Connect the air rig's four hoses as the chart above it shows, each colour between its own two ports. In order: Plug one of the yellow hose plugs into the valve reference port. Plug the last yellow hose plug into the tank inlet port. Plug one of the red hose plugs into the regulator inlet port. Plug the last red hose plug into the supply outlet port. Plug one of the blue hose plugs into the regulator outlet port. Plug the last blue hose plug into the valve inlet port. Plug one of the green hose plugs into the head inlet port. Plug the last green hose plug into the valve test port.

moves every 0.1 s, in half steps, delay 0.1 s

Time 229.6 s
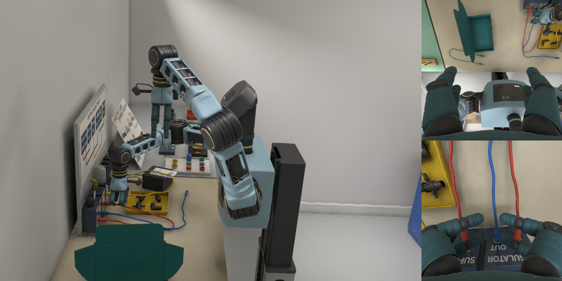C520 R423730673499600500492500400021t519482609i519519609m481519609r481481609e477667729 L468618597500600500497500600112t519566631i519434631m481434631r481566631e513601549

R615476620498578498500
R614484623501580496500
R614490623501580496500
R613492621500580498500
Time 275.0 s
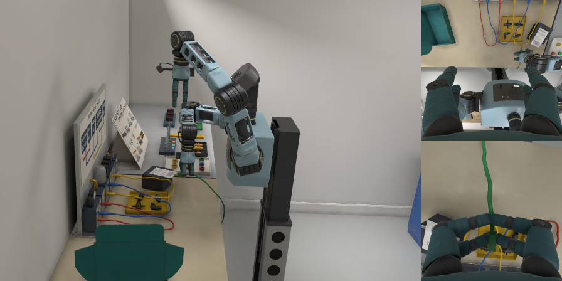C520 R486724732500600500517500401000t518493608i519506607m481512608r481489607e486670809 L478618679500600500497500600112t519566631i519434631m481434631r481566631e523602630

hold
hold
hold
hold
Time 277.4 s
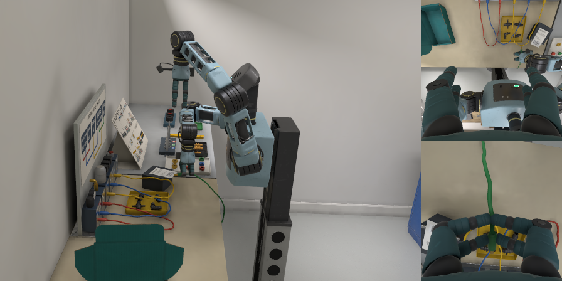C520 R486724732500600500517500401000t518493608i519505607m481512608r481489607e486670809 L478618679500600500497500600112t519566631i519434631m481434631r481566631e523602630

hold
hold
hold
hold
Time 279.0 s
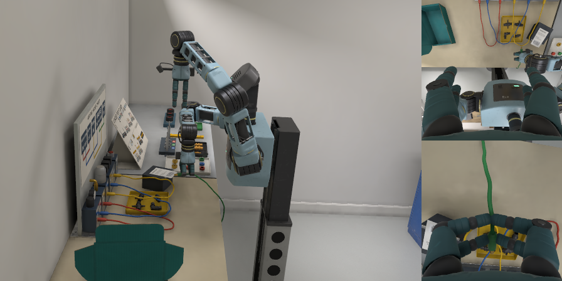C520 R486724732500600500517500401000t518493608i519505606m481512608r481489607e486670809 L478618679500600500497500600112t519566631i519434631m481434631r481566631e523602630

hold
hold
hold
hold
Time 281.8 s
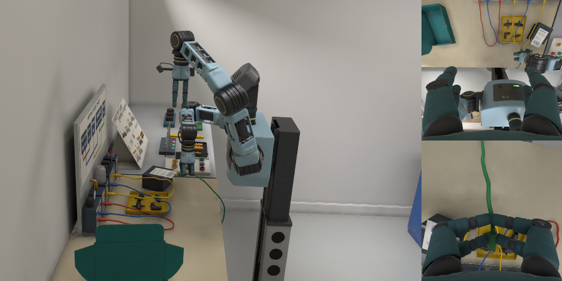C520 R486724732500600500517500401000t518493608i519505606m481512608r481489607e486670809 L478618679500600500497500600112t519566631i519434631m481434631r481566631e523602630

hold
hold
hold
hold
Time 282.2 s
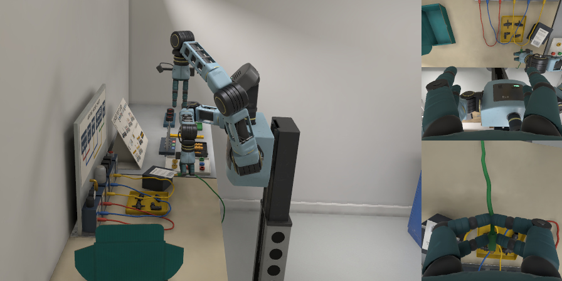C520 R486724732500600500517500401000t518493608i519505606m481512608r481489607e486670809 L478618679500600500497500600112t519566631i519434631m481434631r481566631e523602630

hold
hold
hold
hold
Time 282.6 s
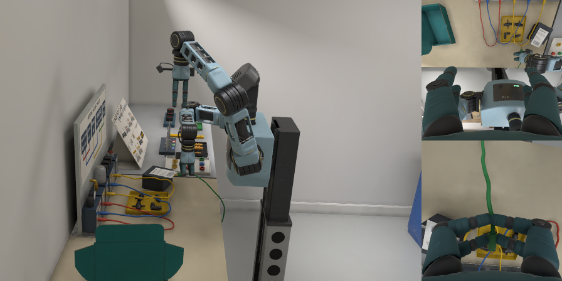C520 R486724732500600500517500401000t518493608i519505606m481512608r481489607e486670809 L478618679500600500497500600112t519566631i519434631m481434631r481566631e523602630

hold
hold
hold
hold
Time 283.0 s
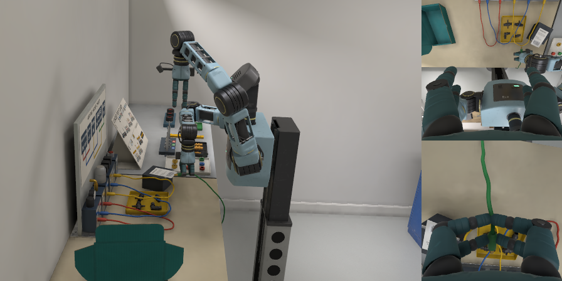C520 R486724732500600500517500401000t519493608i519505606m481512608r481489607e486670809 L478618679500600500497500600112t519566631i519434631m481434631r481566631e523602630

hold
hold
hold
hold
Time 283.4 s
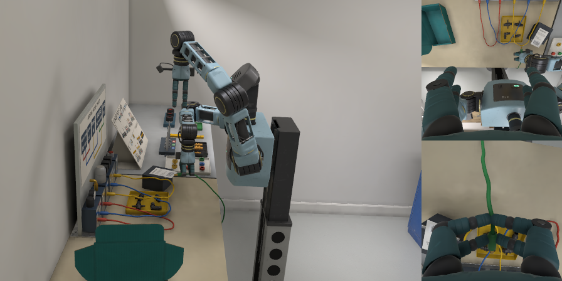C520 R486724732500600500517500401000t519493608i519505606m481512608r481489607e486670809 L478618679500600500497500600112t519566631i519434631m481434631r481566631e523602630

hold
hold
hold
hold
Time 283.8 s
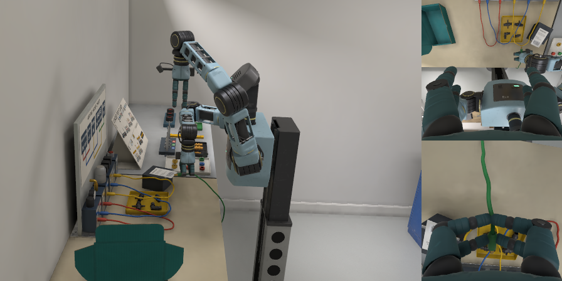C520 R486724732500600500517500401000t519493608i519505607m481512608r481489607e486670809 L478618679500600500497500600112t519566631i519434631m481434631r481566631e523602630

hold
hold
hold
hold
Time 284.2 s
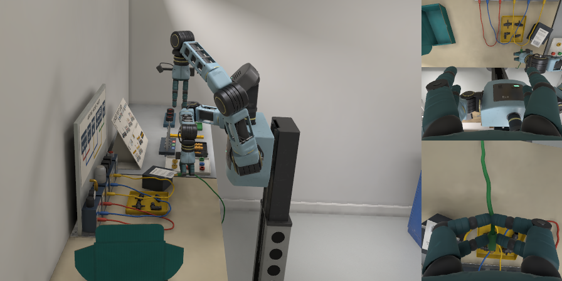C520 R486724732500600500517500401000t519493608i519505607m481512608r481489607e486670809 L478618679500600500497500600112t519566631i519434631m481434631r481566631e523602630

hold
hold
hold
hold
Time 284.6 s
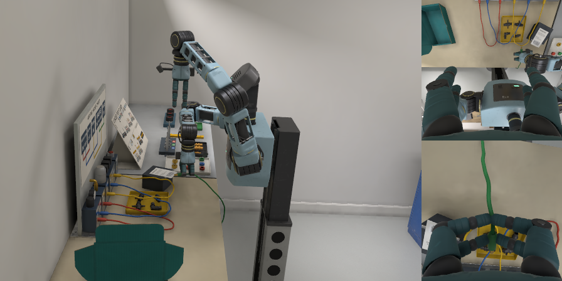C520 R486724732500600500517500401000t519493608i519505607m481512608r481489607e486670809 L478618679500600500497500600112t519566631i519434631m481434631r481566631e523602630

hold
hold
hold
hold
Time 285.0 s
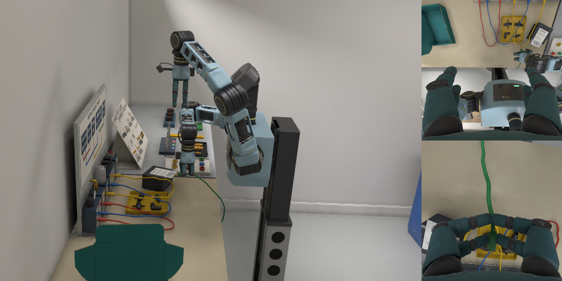C520 R486724732500600500517500401000t519493608i519506607m481512608r481489607e486670809 L478618679500600500497500600112t519566631i519434631m481434631r481566631e523602630

hold
hold
hold
hold
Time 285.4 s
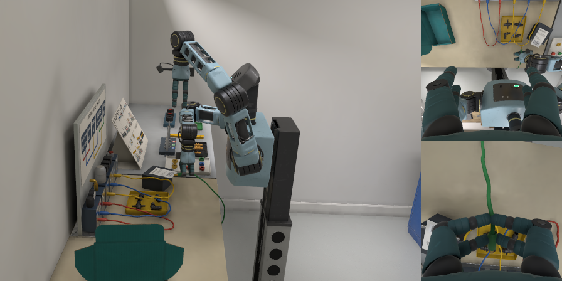C520 R486724732500600500517500401000t519493608i519506607m481512608r481489607e486670809 L478618679500600500497500600112t519566631i519434631m481434631r481566631e523602630

hold
hold
hold
hold
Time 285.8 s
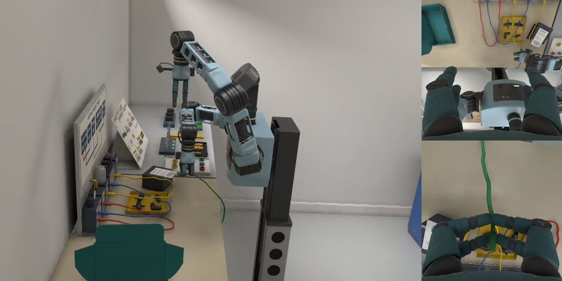C520 R486724732500600500517500401000t519493608i519506607m481512608r481489607e486670809 L478618679500600500497500600112t519566631i519434631m481434631r481566631e523602630

hold
hold
hold
hold
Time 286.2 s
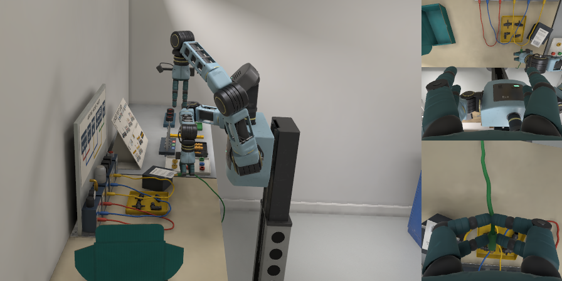C520 R486724732500600500517500401000t519493608i519506607m481512608r481489607e486670809 L478618679500600500497500600112t519566631i519434631m481434631r481566631e523602630

hold
hold
hold
hold
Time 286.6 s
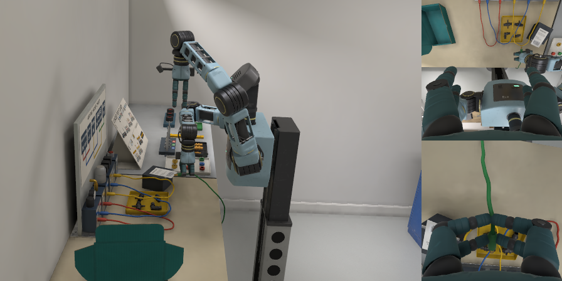C520 R486724732500600500517500401000t519493608i519506607m481512608r481489607e486670809 L478618679500600500497500600112t519566631i519434631m481434631r481566631e523602630

hold
hold
hold
hold
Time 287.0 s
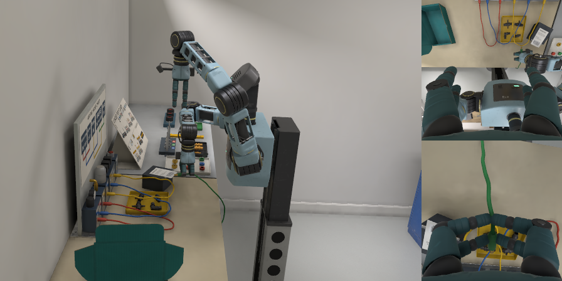C520 R486724732500600500517500401000t519493608i519506607m481512608r481489607e486670809 L478618679500600500497500600112t519566631i519434631m481434631r481566631e523602630

hold
hold
hold
hold
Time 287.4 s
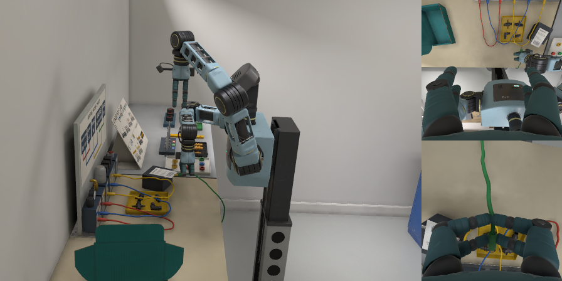C520 R486724732500600500517500401000t519493608i519506607m481512608r481489607e486670809 L478618679500600500497500600112t519566631i519434631m481434631r481566631e523602630

hold
hold
hold
hold
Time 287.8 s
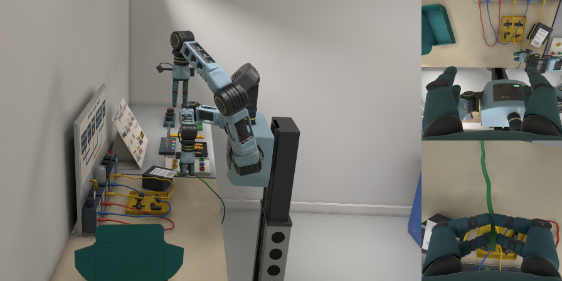C520 R486724732500600500517500401000t519493608i519506607m481512608r481489607e486670809 L478618679500600500497500600112t519566631i519434631m481434631r481566631e523602630

hold
hold
hold
hold
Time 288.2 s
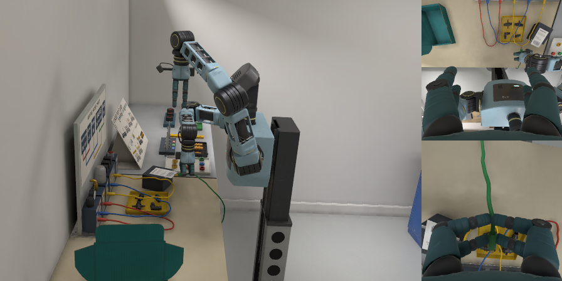C520 R486724732500600500517500401000t519493608i519506607m481512608r481489607e486670809 L478618679500600500497500600112t519566631i519434631m481434631r481566631e523602630

hold
hold
hold
hold
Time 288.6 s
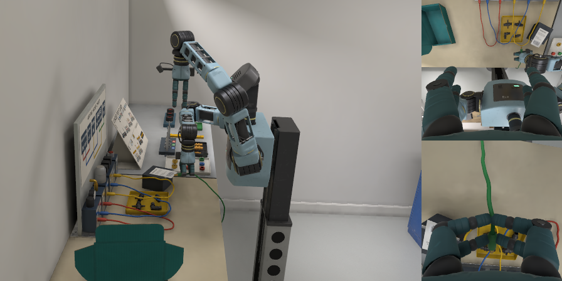C520 R486724732500600500517500401000t519493608i519506607m481512608r481489607e486670809 L478618679500600500497500600112t519566631i519434631m481434631r481566631e523602630

hold
hold
hold
hold
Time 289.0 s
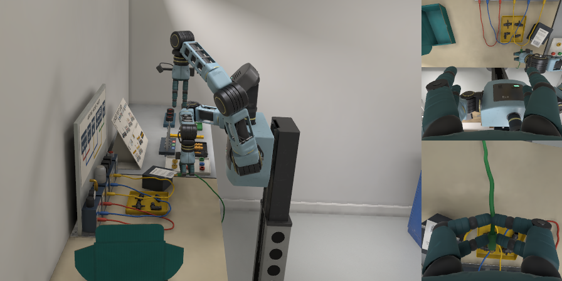C520 R486724732500600500517500401000t519493608i519505607m481512608r481489607e486670808 L478618679500600500497500600112t519566631i519434631m481434631r481566631e523602630

hold
hold
hold
hold
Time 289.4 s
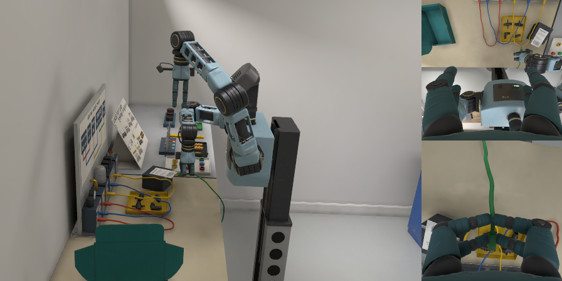C520 R486724732500600500517500401000t519493608i519505607m481512608r481489607e486670809 L478618679500600500497500600112t519566631i519434631m481434631r481566631e523602630

hold
hold
hold
hold
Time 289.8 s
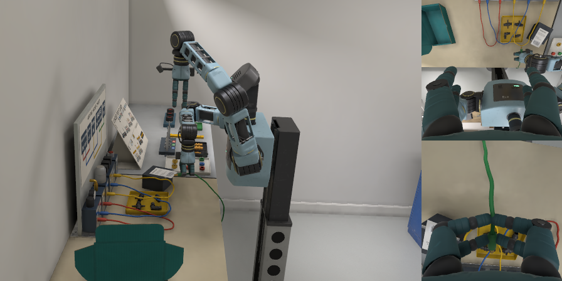C520 R486724732500600500517500401000t519493608i519505607m481512608r481489607e486670809 L478618679500600500497500600112t519566631i519434631m481434631r481566631e523602630

hold
hold
hold
hold
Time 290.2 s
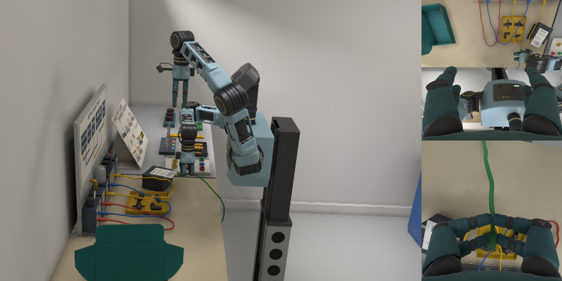C520 R486724732500600500517500401000t519493608i519505607m481512608r481489607e486670809 L478618679500600500497500600112t519566631i519434631m481434631r481566631e523602630

hold
hold
hold
hold
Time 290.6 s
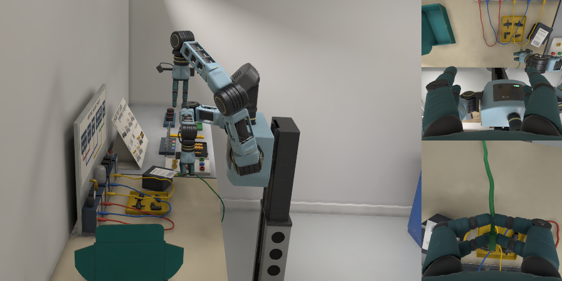C520 R486724732500600500517500401000t519493608i519505607m481512608r481489607e486670809 L478618679500600500497500600112t519566631i519434631m481434631r481566631e523602630

hold
hold
hold
hold
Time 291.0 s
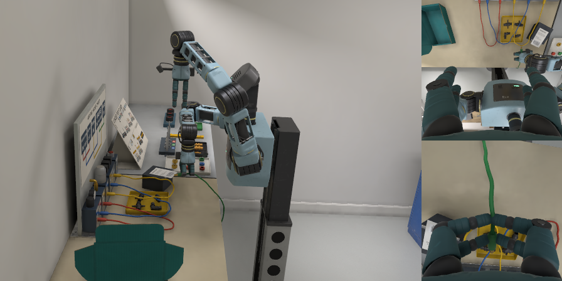C520 R486724732500600500517500401000t519493608i519505607m481512608r481489607e486670809 L478618679500600500497500600112t519566631i519434631m481434631r481566631e523602630

hold
R502496498
R500482498
R499462496
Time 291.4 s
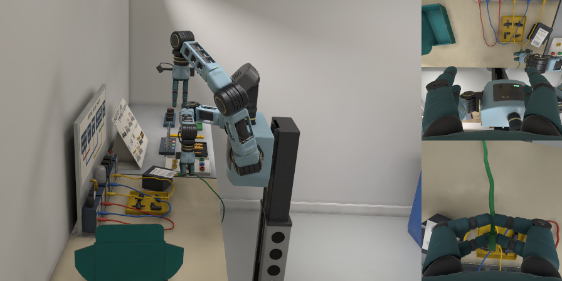C520 R486724732500600500517500401000t519493608i519505607m481512608r481489607e486670809 L478618679500600500497500600112t519566631i519434631m481434631r481566631e523602630

R497438493
R496418491
R494398489498498502500
R492382488495496505500
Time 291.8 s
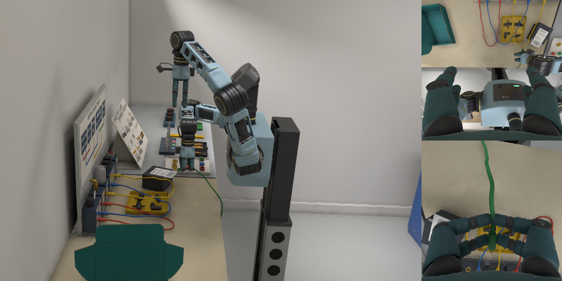C520 R485716732499600500517500401000t519493608i519505607m481512608r481489607e485666808 L478618679500600500497500600112t519566631i519434631m481434631r481566631e523602630

R493368486490494508500
R493358486485492511500e506436499
R493354486483490513500
R493352486481490514500
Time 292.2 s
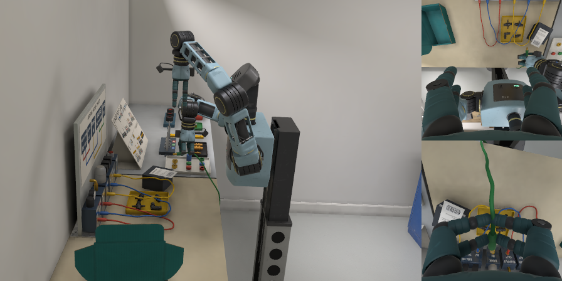C520 R483695730495600495520496402000t519493608i519505607m481512608r481489607e485658806 L478618679500600500497500600112t519566631i519434631m481434631r481566631e523602630

R493352486481490514500
R493352486481490514500
R491354486481490514500e509446488
R491354486479488514500e520436492
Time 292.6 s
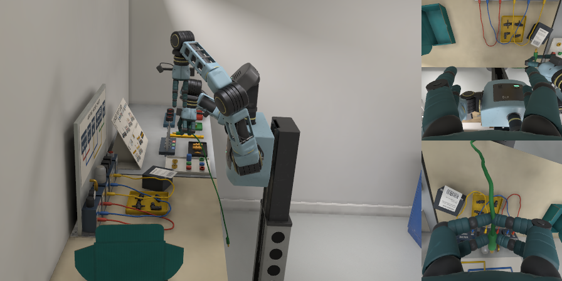C520 R482671727488598484526488404000t519493608i519505607m481512608r481489607e486648805 L478618679500600500497500600112t519566631i519434631m481434631r481566631e523602630

R491352486479488514500e524432491
R492352488479490514500e523434487
R492352488479490514500e528432484
R493354486479490514500e525436479
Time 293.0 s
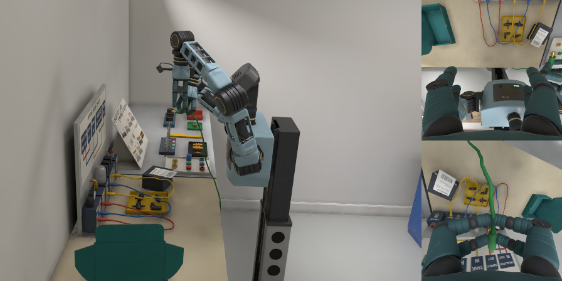C520 R480647725483594472533479408000t519493608i519505607m481512608r481489607e489637803 L478618679500600500497500600112t519566631i519434631m481434631r481566631e523602630

R491360486479490512500e521442472
R491368486481490512500e516450467
R492382488483492511500e517454469
R494394490485494511500e526452475
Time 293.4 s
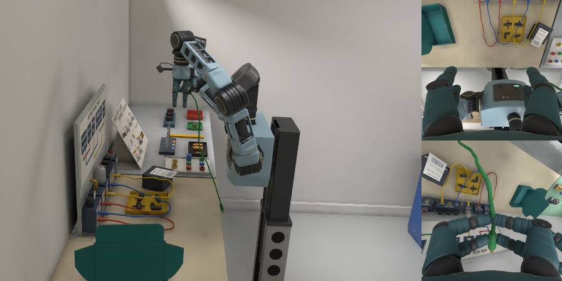C520 R478624722479589460540471413000t519493608i519505607m481512608r481489607e493627799 L478618679500600500497500600112t519566631i519434631m481434631r481566631e523602630

R496408491486496509500e525458479
R495422493488496508500e519466478
R497436493490496506500e513474478
R497450495
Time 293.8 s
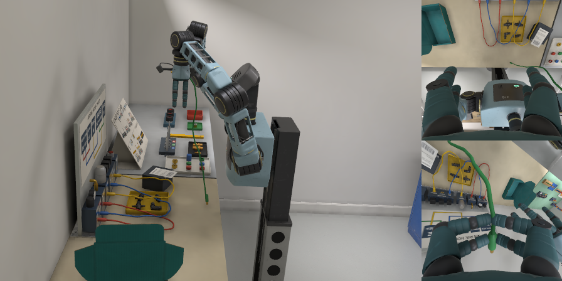C520 R477608721476585453544466417000t519494608i519505607m481512608r481489607e497620795 L478618679500600500497500600112t519566631i519434631m481434631r481566631e523602630

R499468496
R500484498498500502500
hold
hold
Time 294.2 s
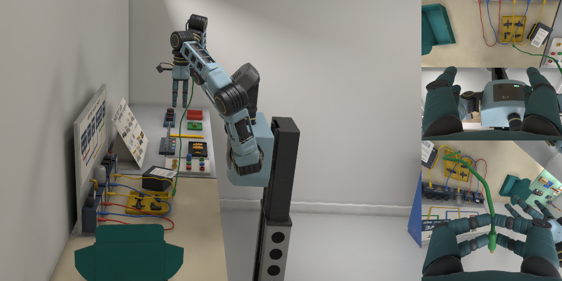C520 R476602720475583451546465418000t519494608i519505607m481512608r481489607e498617792 L478618679500600500497500600112t519566631i519434631m481434631r481566631e523602630

hold
hold
hold
hold
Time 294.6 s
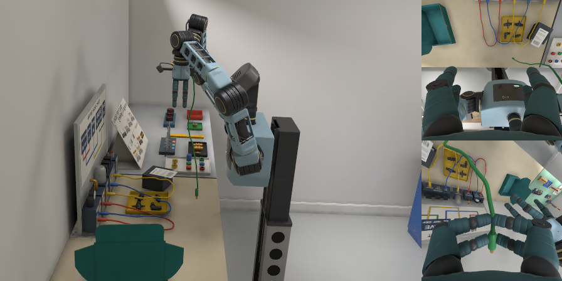C520 R476602720475583450546465418000t519494608i519505607m481512608r481489607e498617792 L478618679500600500497500600112t519566631i519434631m481434631r481566631e523602630

hold
hold
hold
hold
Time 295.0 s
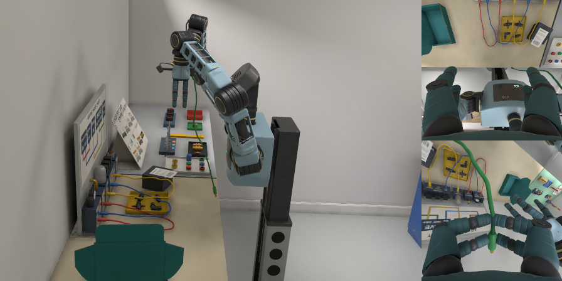C520 R476602720475583450546465418000t519494608i519505607m481512608r481489607e498617792 L478618679500600500497500600112t519566631i519434631m481434631r481566631e523602630

hold
hold
hold
hold
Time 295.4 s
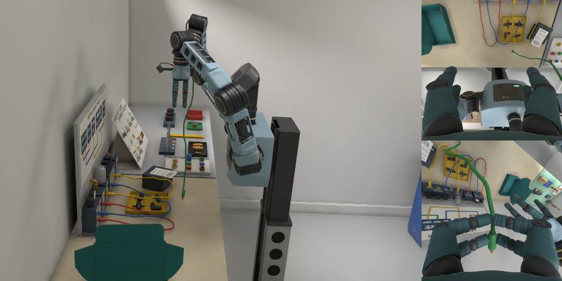C520 R476602720475583450546465418000t519494608i519505607m481512608r481489607e498617792 L478618679500600500497500600112t519566631i519434631m481434631r481566631e523602630

hold
hold
hold
hold
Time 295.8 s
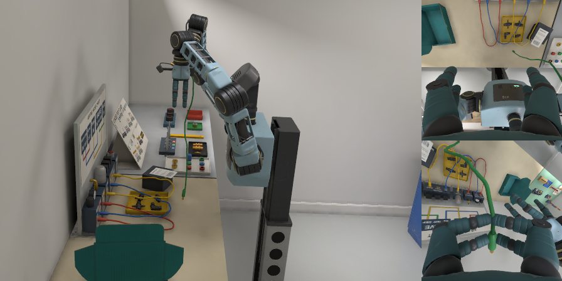C520 R476602720475583450546465418000t519494608i519505607m481512608r481489607e498617792 L478618679500600500497500600112t519566631i519434631m481434631r481566631e523602630

hold
hold
hold
hold
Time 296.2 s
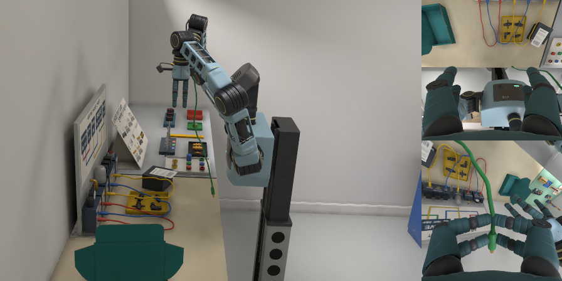C520 R476602720475583450546465418000t519494608i519505607m481512608r481489607e498617792 L478618679500600500497500600112t519566631i519434631m481434631r481566631e523602630

hold
hold
hold
hold
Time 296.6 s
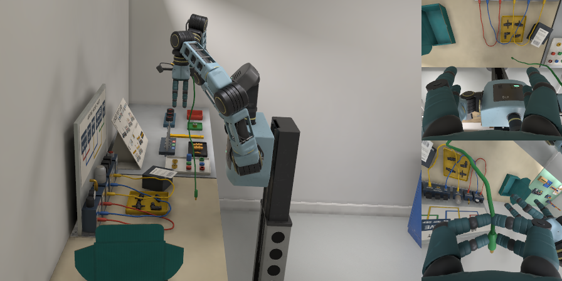C520 R476602720475583450546465418000t519494608i519505607m481512608r481489607e498617792 L478618679500600500497500600112t519566631i519434631m481434631r481566631e523602630

hold
hold
hold
hold
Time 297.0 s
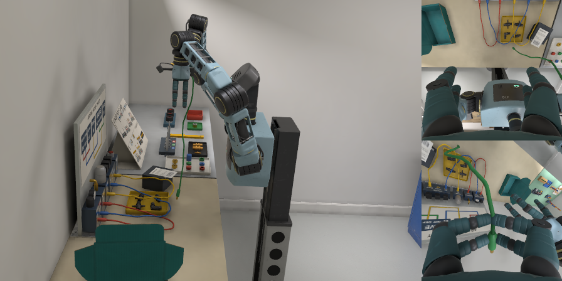C520 R476602720475583450546465418000t519494608i519505607m481512608r481489607e498617792 L478618679500600500497500600112t519566631i519434631m481434631r481566631e523602630

hold
hold
hold
hold
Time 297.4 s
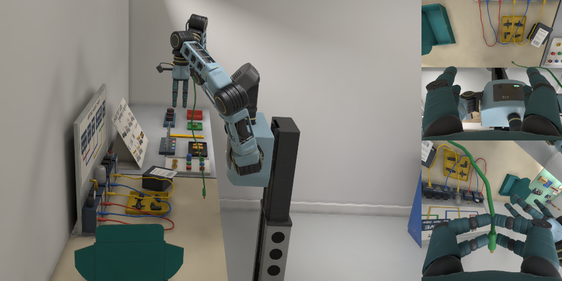C520 R476602720475583450546465418000t519494608i519505607m481512608r481489607e498617792 L478618679500600500497500600112t519566631i519434631m481434631r481566631e523602630

hold
hold
hold
hold
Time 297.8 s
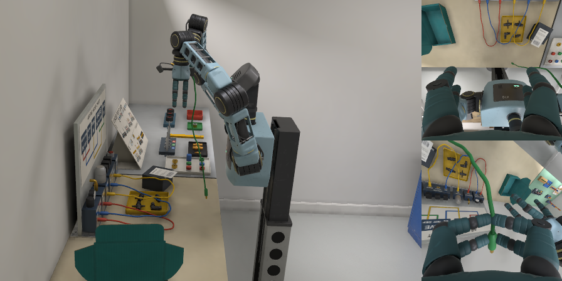C520 R476602720475583450546465418000t519494608i519505607m481512608r481489607e498617792 L478618679500600500497500600112t519566631i519434631m481434631r481566631e523602630

hold
hold
hold
hold
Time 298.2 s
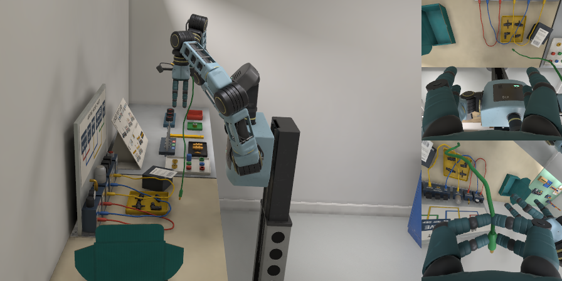C520 R476602720475583450546465418000t519494608i519505607m481512608r481489607e498617792 L478618679500600500497500600112t519566631i519434631m481434631r481566631e523602630

hold
hold
hold
hold
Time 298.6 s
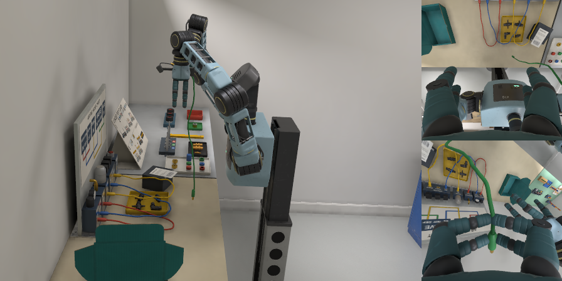C520 R476602720475583450546465418000t519494608i519505607m481512608r481489607e498617792 L478618679500600500497500600112t519566631i519434631m481434631r481566631e523602630

hold
hold
hold
hold
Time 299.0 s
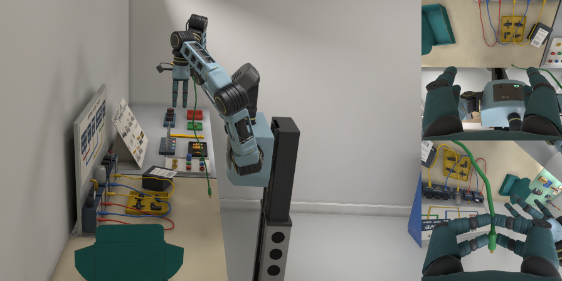C520 R476602720475583450546465418000t519494608i519505607m481512608r481489607e498617792 L478618679500600500497500600112t519566631i519434631m481434631r481566631e523602630

hold
hold
hold
hold
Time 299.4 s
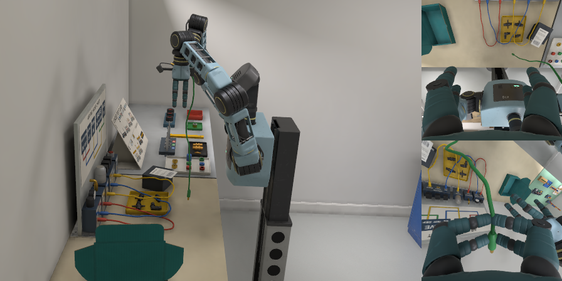C520 R476602720475583450546465418000t519494608i519505607m481512608r481489607e498617792 L478618679500600500497500600112t519566631i519434631m481434631r481566631e523602630

hold
hold
hold
hold
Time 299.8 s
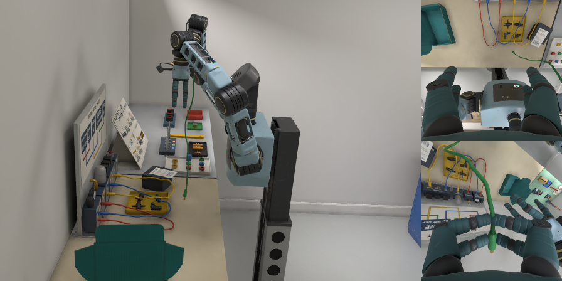C520 R476602720475583450546465418000t519494608i519505607m481512608r481489607e498617792 L478618679500600500497500600112t519566631i519434631m481434631r481566631e523602630

hold
hold
hold
hold
